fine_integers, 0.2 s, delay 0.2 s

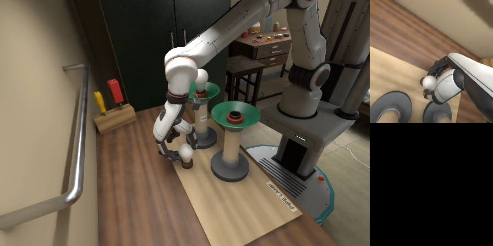R 650 -63 89, -39 16 -91, 85 -32 -42, 46, tips 22 34 176, 34 102 178, 8 102 177, -14 57 88, -30 57 78. Base. Camera 889 346 555, -42 -69 -59, -83 56 -6
64985,-6279,8856,-22733,-15620,3434,4587,2192,3447,17602,3384,10160,17758,820,10169,17743,-1406,5708,8760,-2988,5657,7842,0,0,0

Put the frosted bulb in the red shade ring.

64514,-6226,14667,-21557,-17453,3854,3124,2494,7243,16393,3179,7993,17258,766,8002,17044,-1389,5868,8119,-2999,5818,7354,3,14,0
